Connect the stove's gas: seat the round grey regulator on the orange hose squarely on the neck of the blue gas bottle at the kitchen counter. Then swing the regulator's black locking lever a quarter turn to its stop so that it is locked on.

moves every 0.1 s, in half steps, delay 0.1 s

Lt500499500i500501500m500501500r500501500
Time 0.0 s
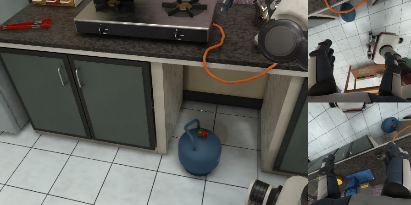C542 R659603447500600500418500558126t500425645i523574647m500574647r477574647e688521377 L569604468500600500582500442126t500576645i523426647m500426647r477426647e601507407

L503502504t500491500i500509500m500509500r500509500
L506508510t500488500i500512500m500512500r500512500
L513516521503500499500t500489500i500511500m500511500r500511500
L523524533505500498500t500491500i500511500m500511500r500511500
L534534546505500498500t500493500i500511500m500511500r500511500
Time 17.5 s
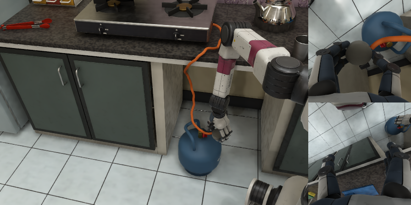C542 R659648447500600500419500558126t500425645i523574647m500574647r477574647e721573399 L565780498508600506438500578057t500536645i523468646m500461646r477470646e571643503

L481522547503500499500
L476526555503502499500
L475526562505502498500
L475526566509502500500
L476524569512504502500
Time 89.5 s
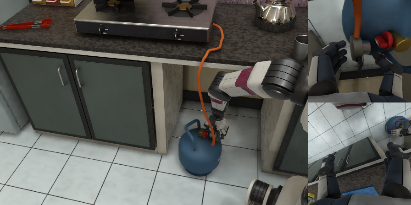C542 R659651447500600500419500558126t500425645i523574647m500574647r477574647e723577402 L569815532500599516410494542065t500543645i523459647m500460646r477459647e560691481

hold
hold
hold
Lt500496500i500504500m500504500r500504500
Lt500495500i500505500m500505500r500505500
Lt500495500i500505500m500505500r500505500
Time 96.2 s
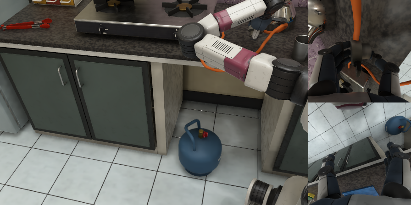C542 R659651447500600500419500558126t500425645i523574647m500574647r477574647e723577402 L601662541501581558468555423041t500530644i523472647m500471647r477471646e527636482

L512512525511494506500t500473491i500516495m500516495
L504506509505498503500
L501502503
hold
hold
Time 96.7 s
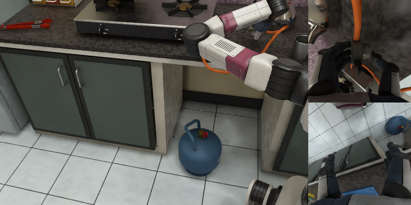C542 R659651447500600500419500558126t500425645i523574647m500574647r477574647e723577402 L603665546495577563470559425041t500531644i523472646m500472646r477472646e532638486

L503506499
L504516500498502499500
L506526501497502496500
L505532503
L505528503499502497500
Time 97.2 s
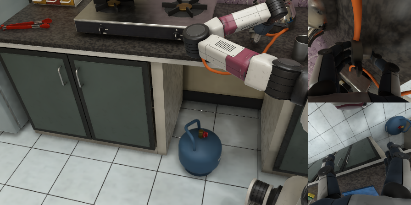C542 R659651447500600500419500558126t500425645i523574647m500574647r477574647e723577402 L604669547497578563471559425041t500531644i523472646m500472646r477472646e532639486

L504522500
L501518498
L500516500500500500500t500479494i500511497m500512497r500511497
Lt500493498i500504499m500504499r500504499
L499500502t500501500i500499500m500499500r500499500
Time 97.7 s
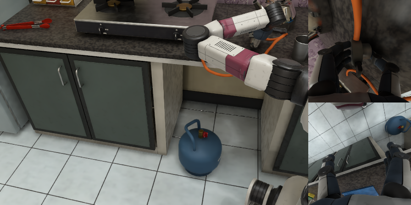C542 R659650447500600500419500558126t500425645i523574647m500574647r477574647e723577402 L605675547498577564471560426042t500531644i523472646m500472646r477472646e531640485

L500500504t500502500i500498500m500498500r500498500
L498498504t500503500i500497500m500497500r500496500
L494496503t500503500i500496500m500496500r500496500
L487496502t500513500i500488500m500486500r500486500
L481496501t500519500i500484500m500480500r500481500
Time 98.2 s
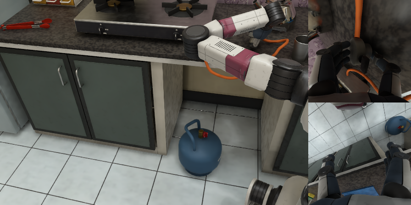C542 R659651447500600500419500558126t500425645i523574647m500574647r477574647e723578402 L604674548498578563471560425050t500535645i523468646m500467646r477467646e531640485

L478496499t500520499m500480499r500485500
L474498497t500519499m500492500r500494500
L468500496t500518499i500497500m500501500
L464500494t500516499
L461500492t500514499r500501500
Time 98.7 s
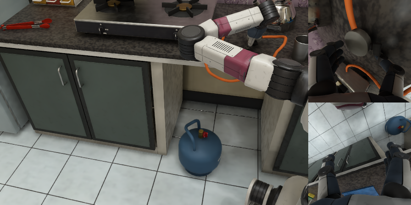C542 R659651447500600500419500558126t500425645i523574647m500574647r477574647e723577402 L598672547498578563471560425080t500549644i523453646m500451646r477452646e526637481

L457494490500498500500t500512499
L459482491499498497500
L468456492500492488500
L477432492498484478500t500495501
L491428488496480475500t500490501
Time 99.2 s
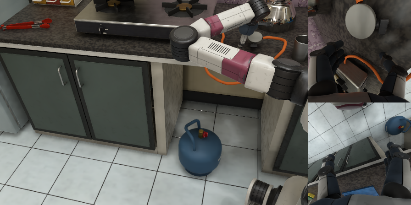C542 R659651447500600500419500558126t500425645i523574647m500574647r477574647e723578402 L588665545500578563478561424090t500560644i523453646m500453647r477452646e519633473

L501440482495478472500t500489501
L515458472495478472500
L528472461495478472500
L538486452495478472500
L540492449497478473500
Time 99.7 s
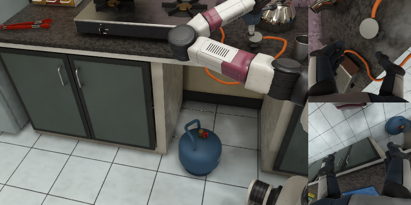C542 R659651447500600500419500558126t500425645i523574647m500574647r477574647e723577402 L593653536509580560513558420079t500550645i523453646m500453647r477452646e518632472

L535494453496482477500
L527496463496486482500
L515498481497492489500
L506500494
hold
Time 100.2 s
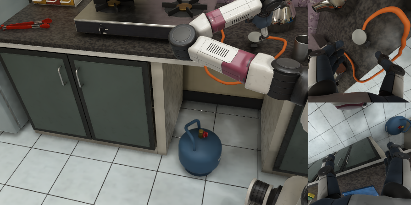C542 R659651447500600500419500558126t500425645i523574647m500574647r477574647e723577402 L599652528513579559530554421079t500549645i523453646m500453647r477452646e519632473

hold
L502504505496496500500
L505510512490492497500
L510516524484488496500
L512520532478482495500
L512524536475480495500
